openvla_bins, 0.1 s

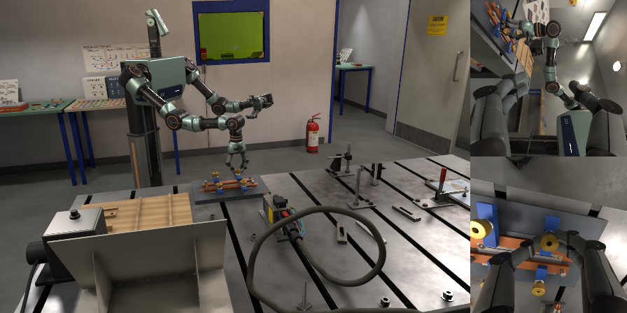R 11 64 1685, 4 94 34, 91 -17 38, 19, tips 0 -19 145, 12 16 146, -12 18 146. L 75 -265 1932, -51 35 -79, -12 -93 -34, 64, tips 0 41 146, 12 -40 147, -12 -40 147. Base. Camera 707, -4 -94 -34

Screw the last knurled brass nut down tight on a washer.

128 128 129 130 170 143 9 128 128 128 128 128 128 128 128 128 128 128 128 128 128 128 129 128 128 128 128 128 128 128 128 128 128 128 128
